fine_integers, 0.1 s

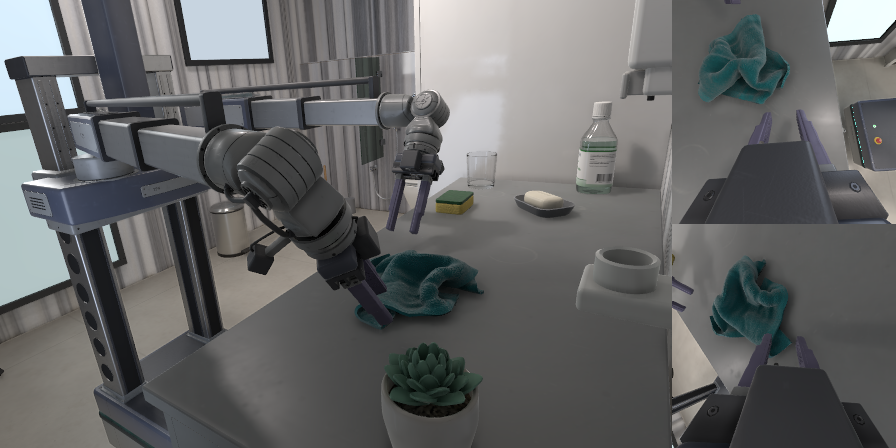R 887 -300 910, 10 55 -83, 52 -74 -43, 36. L 800 -45 915, 0 -59 -81, -100 0 0, 36. Camera 1125 -721 1183, -54 77 -32, 83 55 -8
88733,-30012,90971,-24945,-6688,-3330,3565,80002,-4529,91491,18640,-18568,6057,3587

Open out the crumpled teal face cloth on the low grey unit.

88710,-29945,90691,-24935,-6689,-3333,3565,79971,-4557,91230,18633,-18563,6063,3587
